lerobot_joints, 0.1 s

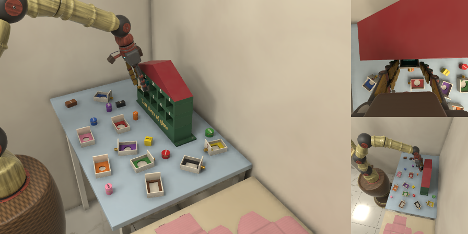R joints 2 10 18 90 -5 47 19, 668 -42 176, 25 -8 -97, -31 -95 0, 63. Torso joints 129. Base. Camera -149 -967 881, 61 54 -59, 67 -74 1
{"j1.pos": 2.2, "j2.pos": 10.2, "j3.pos": 17.9, "j4.pos": 90.4, "j5.pos": -5.3, "j6.pos": 46.9, "j7.pos": 19.2, "grip.pos": 47, "t1.pos": 129.1, "forward.pos": 0.0, "left.pos": 0.0, "turn_left.pos": 0.0}

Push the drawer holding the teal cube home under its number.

{"j1.pos": 2.0, "j2.pos": 9.2, "j3.pos": 18.1, "j4.pos": 91.5, "j5.pos": -5.4, "j6.pos": 46.7, "j7.pos": 19.5, "grip.pos": 53, "t1.pos": 129.1, "forward.pos": 0.2, "left.pos": 0.0, "turn_left.pos": 0.0}
